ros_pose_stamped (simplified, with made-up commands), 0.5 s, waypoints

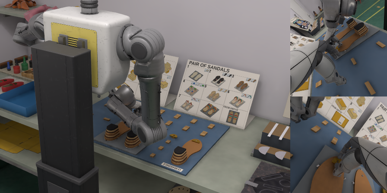R 453 62 29, 5 5 -100, 100 -2 4, 8, tips 17 34 122, 18 67 124, 7 49 67, -11 47 60. L 441 236 119, 0 0 -100, 0 100 0, 75, tips 11 -5 134, 26 -96 136, 7 -96 136, -11 -44 71. Base. Camera -1089 -947 989, 78 48 -41, 53 -85 3
right_pose: {position: {x: 0.4532, y: 0.0616, z: 0.0293}, orientation: {x: -0.714, y: -0.699, z: -0.035, w: 0.003}}
right_gripper: {position: 0.0080}
right_thumb: {thumb_x: 0.0169, thumb_y: 0.0339, thumb_z: 0.1224}
right_index: {index_x: 0.0184, index_y: 0.0673, index_z: 0.1241}
right_middle: {middle_x: 0.0069, middle_y: 0.0490, middle_z: 0.0674}
right_ring: {ring_x: -0.0107, ring_y: 0.0470, ring_z: 0.0601}
left_pose: {position: {x: 0.4413, y: 0.2359, z: 0.1186}, orientation: {x: 0.001, y: 1.000, z: -0.001, w: 0.001}}
left_gripper: {position: 0.0754}
left_thumb: {thumb_x: 0.0110, thumb_y: -0.0046, thumb_z: 0.1341}
left_index: {index_x: 0.0259, index_y: -0.0962, index_z: 0.1356}
left_middle: {middle_x: 0.0068, middle_y: -0.0964, middle_z: 0.1359}
left_ring: {ring_x: -0.0106, ring_y: -0.0437, ring_z: 0.0715}
base: {forward: 0.0000, left: 0.0000, turn_left: 0.000}

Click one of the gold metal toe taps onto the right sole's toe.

right_pose: {position: {x: 0.4528, y: 0.0517, z: 0.0449}, orientation: {x: -0.715, y: -0.698, z: -0.034, w: 0.003}}
right_gripper: {position: 0.0207}
right_thumb: {thumb_x: 0.0156, thumb_y: 0.0240, thumb_z: 0.1225}
right_index: {index_x: 0.0175, index_y: 0.0782, index_z: 0.1240}
right_middle: {middle_x: 0.0069, middle_y: 0.0470, middle_z: 0.0744}
right_ring: {ring_x: -0.0107, ring_y: 0.0440, ring_z: 0.0661}
left_pose: {position: {x: 0.4414, y: 0.2357, z: 0.1184}, orientation: {x: 0.001, y: 1.000, z: 0.000, w: 0.001}}
left_thumb: {thumb_x: 0.0107, thumb_y: -0.0048, thumb_z: 0.1341}
left_index: {index_x: 0.0259, index_y: -0.0964, index_z: 0.1356}
left_middle: {middle_x: 0.0068, middle_y: -0.0966, middle_z: 0.1359}
left_ring: {ring_x: -0.0106, ring_y: -0.0436, ring_z: 0.0711}
base: {forward: -0.0001, left: 0.0001, turn_left: 0.000}
